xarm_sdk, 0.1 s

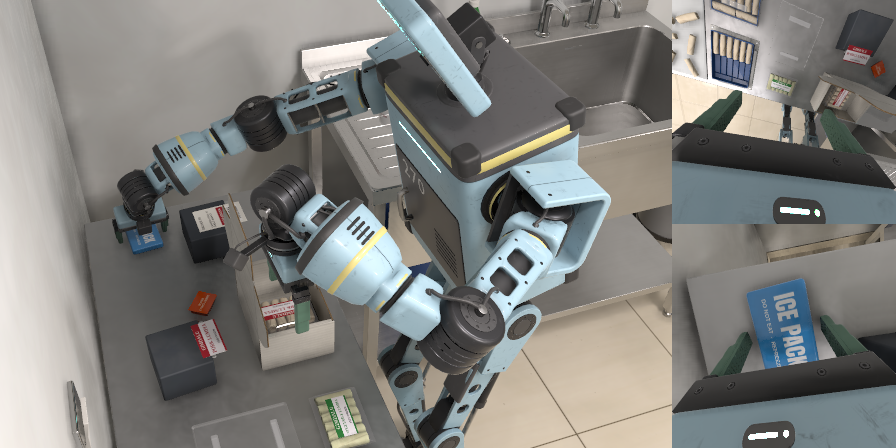R 606 -453 15, 1 -40 -92, -100 -1 -1, 96. L 465 233 404, 0 0 -100, 0 -100 0, 110. Base. Camera 731 1056 1329, -29 -69 -67, -92 39 0
right.set_servo_cartesian([606.4, -453.4, 15.4, -179.5, -23.6, -89.4])
right.set_gripper_position(744)
left.set_servo_cartesian([465.2, 233.1, 403.7, 179.9, -0.1, 0.0])
left.set_gripper_position(850)
base.move(0.0, 0.0, 0.0)

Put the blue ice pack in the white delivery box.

right.set_servo_cartesian([606.4, -453.4, 14.4, -179.5, -23.7, -89.4])
right.set_gripper_position(559)
left.set_servo_cartesian([465.5, 232.8, 403.2, 179.9, 0.0, 0.0])
base.move(0.1, 0.0, 0.0)
